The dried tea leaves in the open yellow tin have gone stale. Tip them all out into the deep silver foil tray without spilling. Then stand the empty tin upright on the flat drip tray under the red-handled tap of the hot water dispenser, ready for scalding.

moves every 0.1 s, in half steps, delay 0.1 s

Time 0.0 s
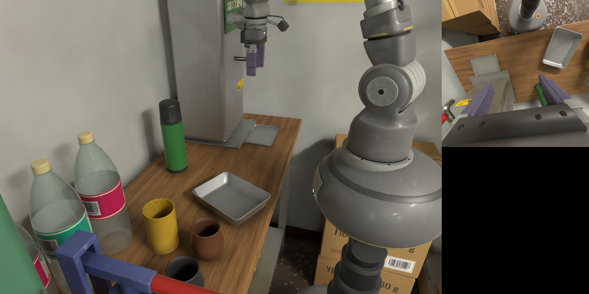C529 R527575503500600500466500406094e573477445

hold
R496502493500498503500
R489508483500494506500
R477518461501488513500
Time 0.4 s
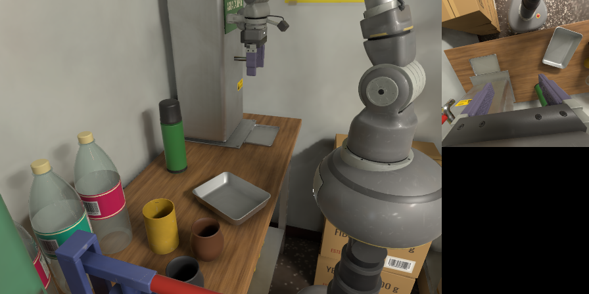C529 R527575503500600500466500406094e574477444

R463528436501480521500
R450538413499472528500
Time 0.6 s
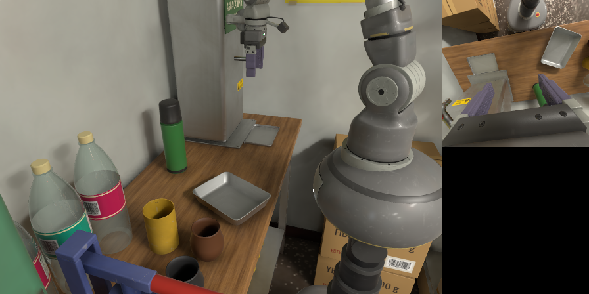C529 R526576501497600500468499405094e574476444

R442544399500468533500
R438550391500466535500
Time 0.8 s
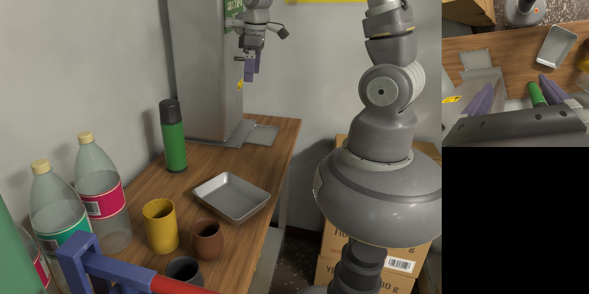C529 R522579495491600500475497403094e575475442

R435552386500466535500
R434552381500466535500
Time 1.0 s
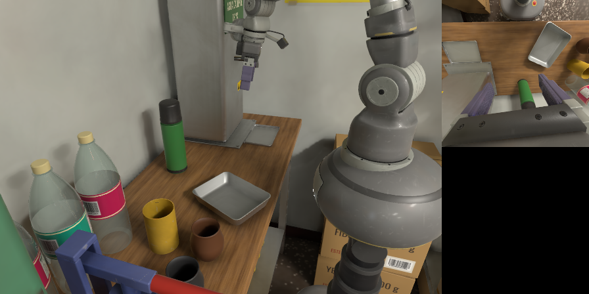C529 R517582487482598498484495401094e577475440

R432552380500468535500
R431552378499468534500
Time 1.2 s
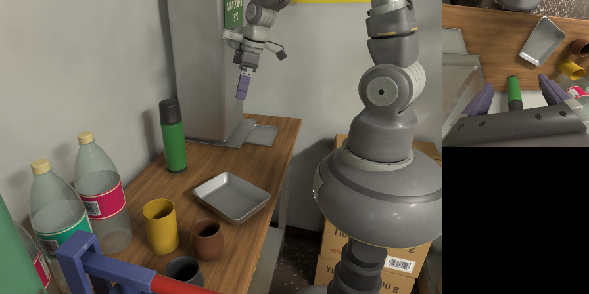C529 R512587478473596496494494400094e577475439

R433552377499470534500
R437550384500472530500
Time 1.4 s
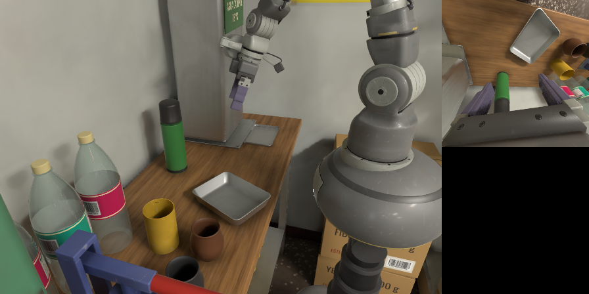C529 R507591468465593494503494400094e576475439

R443546394499478525500
R450544405499480520500
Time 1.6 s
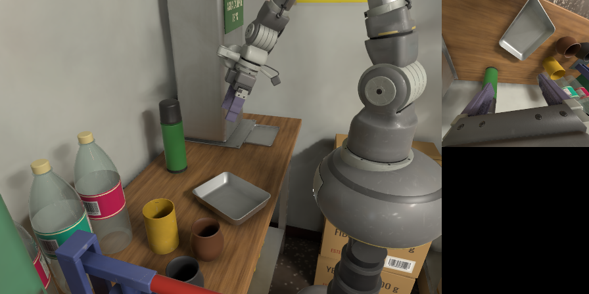C529 R502595459457590490512495401094e574476442

R461540416499484514500
R467530432498488513500e519580679
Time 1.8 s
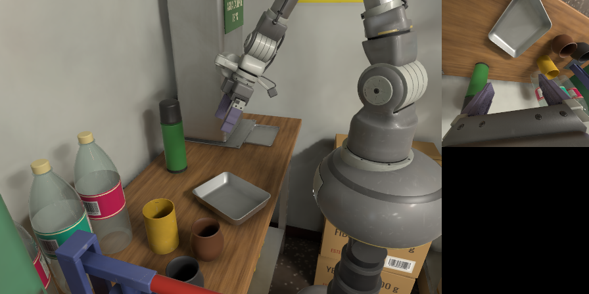C529 R497600449452587488519496402094e571480453

R471520442498490510500e520592675
R469510449498492513500e509592645
